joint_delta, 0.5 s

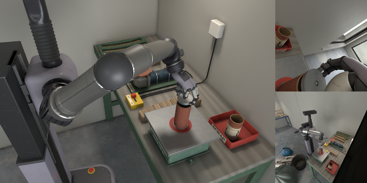R joints 142 27 47 101 98 86 -67, 510 -137 256, 0 0 -100, 55 -84 0, 49, tips 13 8 104, 20 70 105, 5 68 105, -8 36 47. Torso joints 754. Base. Camera 219 -713 803, 15 75 -64, 98 -19 0

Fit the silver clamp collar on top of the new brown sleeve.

R490500494511490488516485t500516498i499494500m500491498r500501500 B500500500
